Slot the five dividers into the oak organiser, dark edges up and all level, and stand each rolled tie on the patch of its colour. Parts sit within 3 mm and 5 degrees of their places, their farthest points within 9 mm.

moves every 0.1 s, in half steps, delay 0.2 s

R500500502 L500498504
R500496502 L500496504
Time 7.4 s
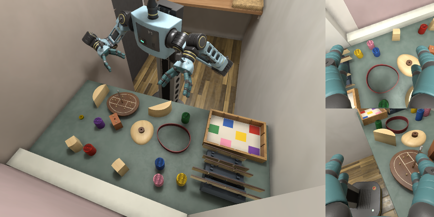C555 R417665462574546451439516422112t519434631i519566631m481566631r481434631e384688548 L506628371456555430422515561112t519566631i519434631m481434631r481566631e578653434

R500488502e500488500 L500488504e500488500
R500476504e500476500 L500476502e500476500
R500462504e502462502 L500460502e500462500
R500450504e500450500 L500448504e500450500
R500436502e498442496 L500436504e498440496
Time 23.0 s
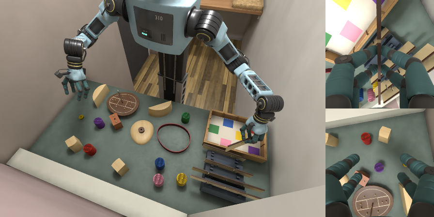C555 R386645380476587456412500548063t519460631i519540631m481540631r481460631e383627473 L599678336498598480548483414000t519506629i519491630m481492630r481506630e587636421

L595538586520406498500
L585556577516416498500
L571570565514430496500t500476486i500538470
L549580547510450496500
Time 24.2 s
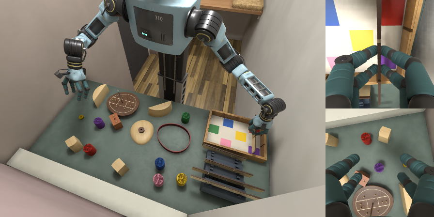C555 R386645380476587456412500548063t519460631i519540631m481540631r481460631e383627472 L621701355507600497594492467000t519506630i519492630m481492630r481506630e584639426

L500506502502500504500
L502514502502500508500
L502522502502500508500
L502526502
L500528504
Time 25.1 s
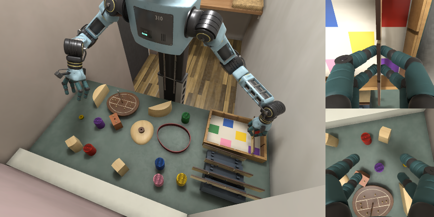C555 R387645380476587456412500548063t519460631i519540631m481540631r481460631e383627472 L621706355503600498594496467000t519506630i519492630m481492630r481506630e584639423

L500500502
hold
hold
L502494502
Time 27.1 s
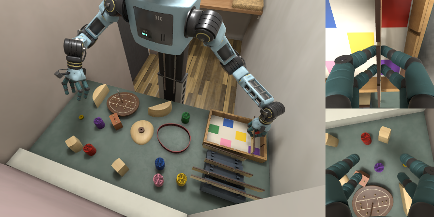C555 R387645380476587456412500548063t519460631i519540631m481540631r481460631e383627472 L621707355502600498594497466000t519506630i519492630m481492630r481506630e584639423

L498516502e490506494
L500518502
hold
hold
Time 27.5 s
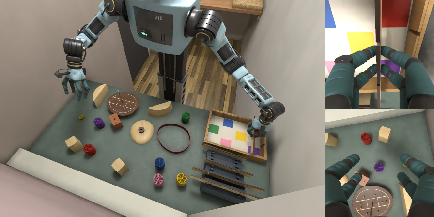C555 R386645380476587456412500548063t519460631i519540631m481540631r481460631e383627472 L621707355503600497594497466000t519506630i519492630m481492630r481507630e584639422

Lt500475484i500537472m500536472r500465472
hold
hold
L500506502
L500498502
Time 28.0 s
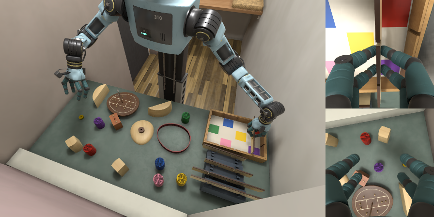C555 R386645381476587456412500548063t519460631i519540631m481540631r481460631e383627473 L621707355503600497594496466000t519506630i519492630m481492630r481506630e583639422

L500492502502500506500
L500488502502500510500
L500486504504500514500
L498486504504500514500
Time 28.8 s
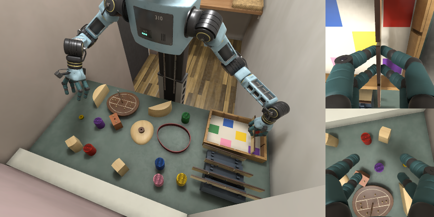C555 R386645380476587456412500548063t519460631i519540631m481540631r481460631e383627472 L621705355494600500594505466000t519506630i519492630m481492630r481506630e585638420

L500508502
L502516502
L500522502500500498500
L500522502
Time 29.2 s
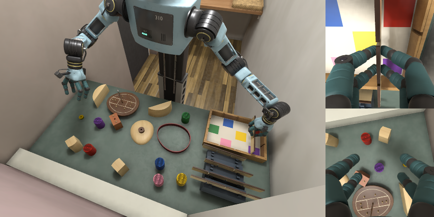C555 R387645380476587456412500548063t519460631i519540631m481540631r481460631e383627472 L621706355494600500594506467000t519506630i519492630m481492630r481506630e585638419

hold
L500508504
hold
hold
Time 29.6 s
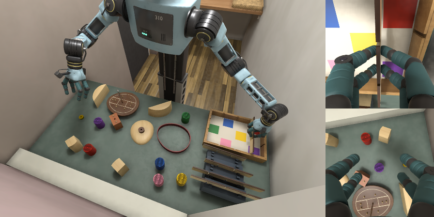C555 R386645380476587456412500548063t519460631i519540631m481540631r481460631e383627472 L621709355495600501594505466000t519506630i519492630m481492630r481506630e585638419

hold
L500508502
L500516502
L500524502
L500528502
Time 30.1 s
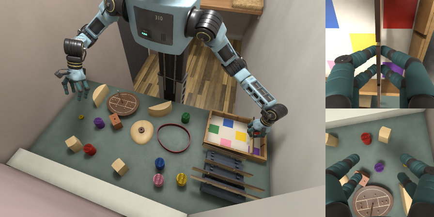C555 R386645380476587456412500548063t519460631i519540631m481540631r481460631e383627472 L621710355495600501594505466000t519506630i519492630m481492630r481506630e585639418

L500532502
L500534502500500500500
L500534502
L500530502
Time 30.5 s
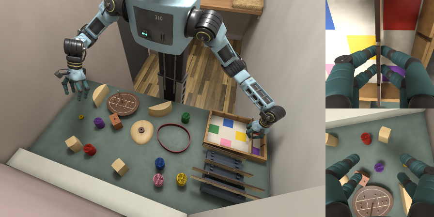C555 R386645380476587456412500548063t519460631i519540631m481540631r481460631e383627472 L621715355495600501594505466000t519506630i519492630m481492630r481506630e584639417

L500520502
hold
L500504504
hold
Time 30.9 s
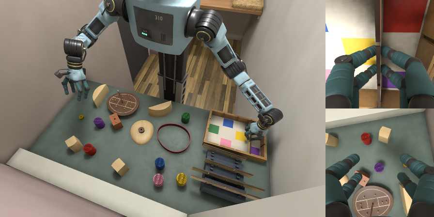C555 R386645380476587456412500548063t519460631i519540631m481540631r481460631e383627472 L621719355495600501594505466000t519506630i519491630m481492630r481506630e584639415

hold
Lt500481489i500530480m500530481r500472481
Lt500493497i500511495m500511495r500490495
Lt500501500i500499500m500499500r500501500
Lt500503500i500497500m500497500r500503500
Lt500504500i500496500m500496500r500504500
hold
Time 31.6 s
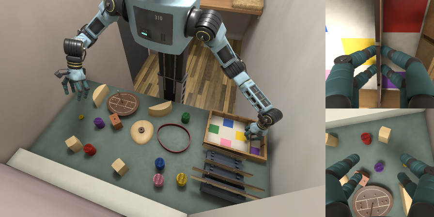C555 R386645380476587456412500548063t519460631i519540631m481540631r481460631e383627472 L621719355495600501594505466002t519507630i519490631m481490631r481508630e584639415

Lt500503500
Lt500503501r500503501
Lt500503501i500499500m500498500r500503501
Lt500503501r500503501
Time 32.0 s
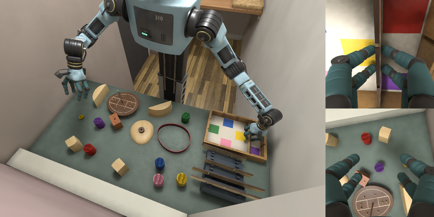C555 R387645380476587456412500548063t519460631i519540631m481540631r481460631e383627472 L621720355495600501594505466009t519511630i519486631m481487631r481511630e583639415

L500496502i500499500
L500486502
L500468502r500501500
L500438502e506496520
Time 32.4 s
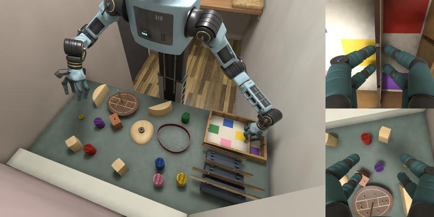C555 R386645380476587456412500548063t519460631i519540631m481540631r481460631e383627472 L621719355495600501594505466013t519514631i519486631m481485631r481514631e584639415

L498408500e510492528
L496384498500504500500e514488528
L490370490500508500500e520484522
L478364476498516500500e526478510
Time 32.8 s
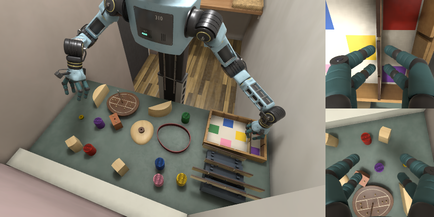C555 R387645380476587456412500548063t519460631i519540631m481540631r481460631e383627472 L621707355495600500594505466013t519515631i519485631m481485631r481515631e585638419

L465366459498526500500e538464501
L445382437496540502500e540462481
L429402419494554502500
L414428398492566502500
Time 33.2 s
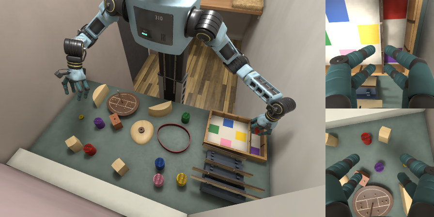C555 R386645380476587456412500548063t519460631i519540631m481540631r481460631e383627472 L618689351496600500591504458013t519515631i519485631m481485631r481515631e590634420

L402450384490572500500
L394470376490578498500
L392480372488580498500
L392486372488582496500e492472392
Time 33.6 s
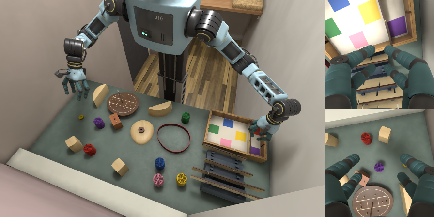C555 R387645380476587456412500548063t519460631i519540631m481540631r481460631e383627472 L604678335495600498571502430013t519515631i519485631m481485631r481515631e593629409

L392488370488582496500e480470386
L392490370488582496500e468470381
L394488370486582494500e454472381
L398490372486578494500e438478385
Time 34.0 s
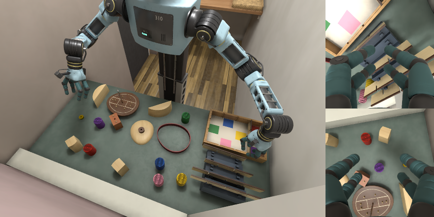C555 R387645380476587456412500548063t519460631i519540631m481540631r481460631e383627473 L587677314496600495535497406013t519515631i519485631m481485631r481515631e591625391

L402492378486576494500e422482391
L410502388488570494500
L420512403488562494500
L441530429490544494500
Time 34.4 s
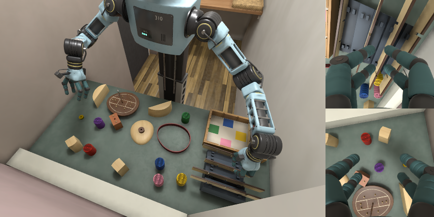C555 R387645380476587456412500548063t519460631i519540631m481540631r481460631e383627473 L569677292495599491488490401013t519515631i519485631m481485631r481515631e580622374

L463546455492528496500
L480556480
L492556494
L498550500
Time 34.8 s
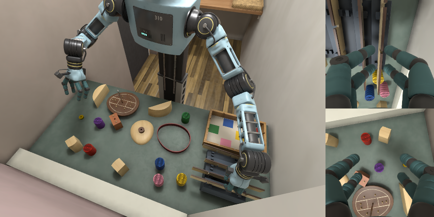C555 R386645380476587456412500548063t519460631i519540631m481540631r481460631e383627473 L562683283495599489469488406013t519515631i519485631m481485631r481515631e570621366

L500540502
L500526502
hold
hold
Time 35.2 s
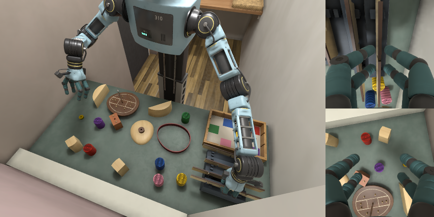C555 R387645380476587456412500548063t519460631i519540631m481540631r481460631e383627473 L562690283495599488468487406013t519515631i519485631m481485631r481515631e567622365

hold
hold
hold
Lt500495500i500504500m500504500r500495500
hold
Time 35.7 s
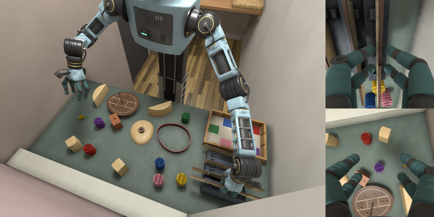C555 R387645380476587456412500548063t519460631i519540631m481540631r481460631e383627473 L561691282496599488468487406013t519515631i519485631m481485631r481515631e567622365

Lt500495500i500504500m500504500
Lt500495500i500504500m500504500r500495500
Lt500495500i500504500m500504500r500495500
Lt500500499i500499500m500502500
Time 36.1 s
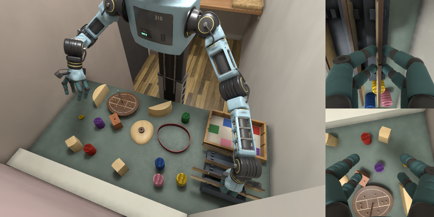C555 R386645380476587456412500548063t519460631i519540631m481540631r481460631e383627473 L561691282496599488468487406004t519509631i519489631m481489631r481510631e567622365

Lt500495498i500508497m500508497r500493497
Lt500484492i500524487m500524487r500478487
Lt500475484i500536474m500536474r500466474
Lt500474482i500538470m500538470r500463470
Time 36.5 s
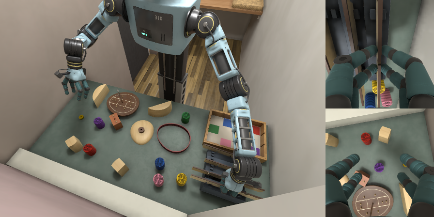C555 R386645380476587456412500548063t519460631i519540631m481540631r481460631e383627473 L562691283496599488468487406000t519507631i519491631m481491631r481507631e567622365

Li500537471m500537471r500464471
Lt500475484
L500498502500500500500r500465472
hold
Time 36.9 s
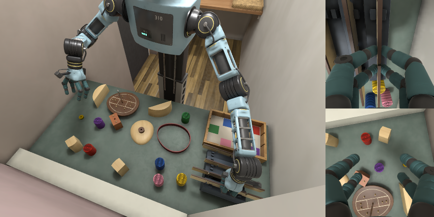C555 R387645380476587456412500548063t519460631i519540631m481540631r481460631e383627473 L562691283496599488468487406000t519506630i519492630m481491630r481506630e567622365

L500496502
L500486502
L500472504
L502454508500496500500
L506440516500486502500
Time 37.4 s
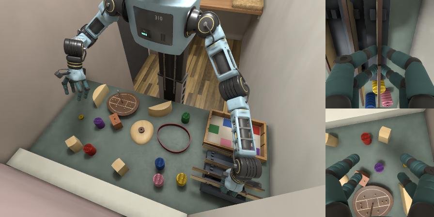C555 R386645380476587456412500548063t519460631i519540631m481540631r481460631e383627473 L562690282496599488468487406000t519506630i519492630m481492630r481506630e567622365

L517440538504464504500e547506533
L529452565506438506500e559514551
L541470585508418506500e565520565
L544486595510408508500
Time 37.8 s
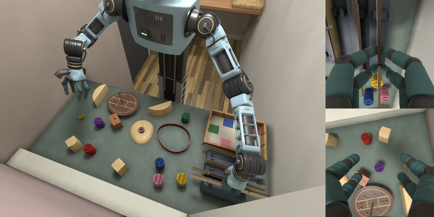C555 R386645380476587456412500548063t519460631i519540631m481540631r481460631e383627473 L563681287496599488483488402000t519506630i519492630m481492630r481506630e574623370

L546498599510402508500
L548502601512400506500
L548506601510400506500e537526581
L546506601510400504500e527532582
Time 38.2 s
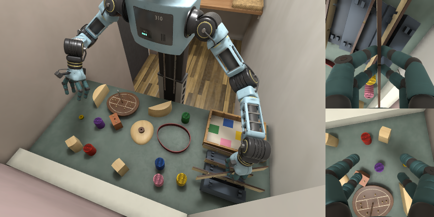C555 R387645380476587456412500548063t519460631i519540631m481540631r481460631e383627473 L570680299497599490527492404000t519506630i519492630m481492630r481506630e584626382

L548508601510400504500e517536584
L548508603510398502500e509536584
L550508603510398502500e503532584
L550508603510398500500e509518584
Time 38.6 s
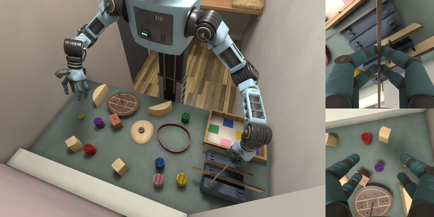C555 R387645380476587456412500548063t519460631i519540631m481540631r481460631e383627473 L578681316498600494577498436000t519506630i519492630m481492630r481506630e588631395

L550508601510398500500e511512584
L548508601508398500500e515500584
L548508601508398498500e509502584
L548508601508400498500e511494584
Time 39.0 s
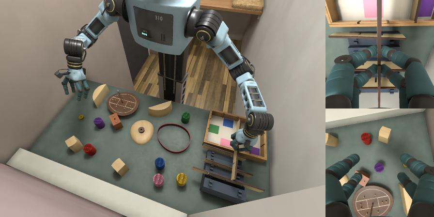C555 R387645380476587456412500548063t519460631i519540631m481540631r481460631e383627473 L585682330499600498598500479000t519506630i519492630m481492630r481506630e590634409

L548510601508400496500e503496584
L548508601506400496500e505488584
L546510601506400494500e493494582
L546514599506400494500
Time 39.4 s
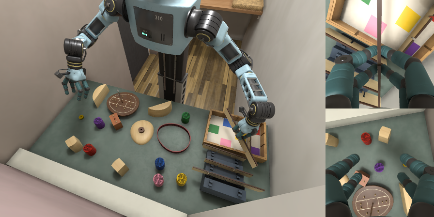C555 R387645380476587456412500548063t519460631i519540631m481540631r481460631e383627473 L592684345501600501595499533000t519506630i519492630m481492630r481506630e590633422

L546526599506400494500t500476485m500537471
L544542595504404492500
L539560583504418492500
L529572565504436494500
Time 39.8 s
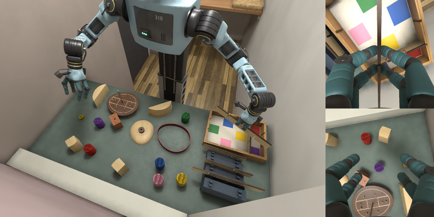C555 R386645380476587456412500548063t519460631i519540631m481540631r481460631e383627472 L600687360502600505564495577000t519506630i519492630m481492630r481506630e586634435

L519568542502460496500
L510556524502478498500
L504536512
hold
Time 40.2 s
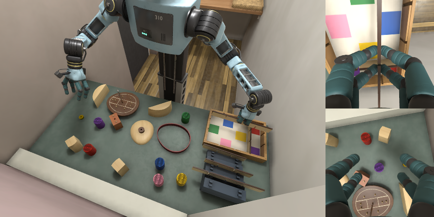C555 R386645380476587456412500548063t519460631i519540631m481540631r481460631e383627472 L604697370503600507534492594000t519506630i519492630m481492630r481506630e581637439

hold
L500500502
hold
hold
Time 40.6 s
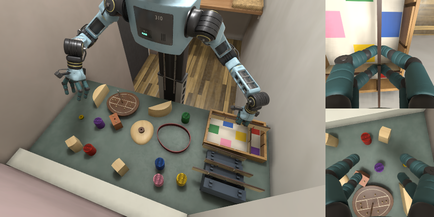C555 R386645380476587456412500548063t519460631i519540631m481540631r481460631e383627472 L604701371503600508532492594000t519506630i519492630m481492630r481506630e580638439

L500506502496500500500
L500516502492500502500
L500524502
L500528502494502502500
L500528502
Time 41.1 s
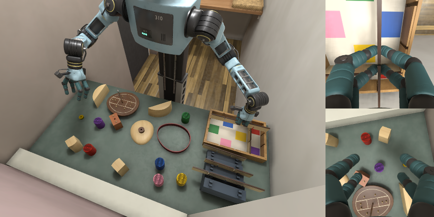C555 R386645380476587456412500548063t519460631i519540631m481540631r481460631e383627472 L604702371502600505532495595000t519506630i519492630m481492630r481506630e579638440

L500524502
L500516502
L500508502
hold
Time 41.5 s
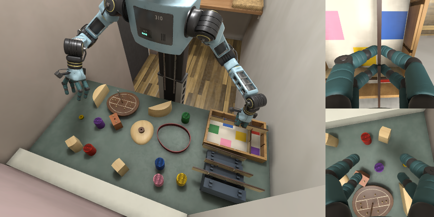C555 R386645380476587456412500548063t519460631i519540631m481540631r481460631e383627472 L604707371502600504533496594000t519506630i519492630m481492630r481506630e578639439

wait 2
Lt500477486i500538470m500537470
L500502502
L502508502
L502516502
L502524502
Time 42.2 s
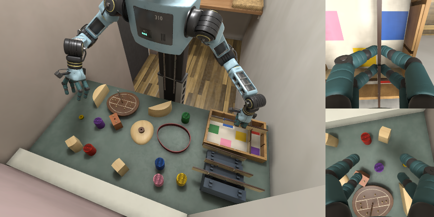C555 R386645380476587456412500548063t519460631i519540631m481540631r481460631e383627472 L604707371502600504533496594000t519506630i519492630m481492630r481506630e578639440

L502532500
L502536500
L502538500
L502536502
